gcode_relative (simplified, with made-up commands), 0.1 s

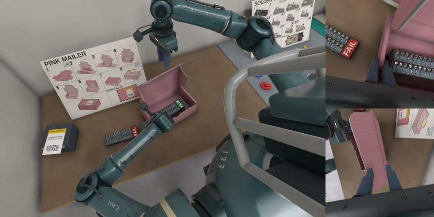R 532 -68 1089, -1 1 -100, 100 -3 -1, 29. L 452 70 855, 52 -1 -85, -3 -100 0, 9. Base. Camera 96 217 1572, 46 -27 -85, -58 -82 -5

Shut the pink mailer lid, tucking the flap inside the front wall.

T1 G91 G1 X0.4 Y-0.3 Z-8.1 A0.1 B1.9 C-0.2 S39.9
T2 G91 G1 X0.0 Y0.0 Z0.0 A0.0 B0.0 C0.0 S0.0
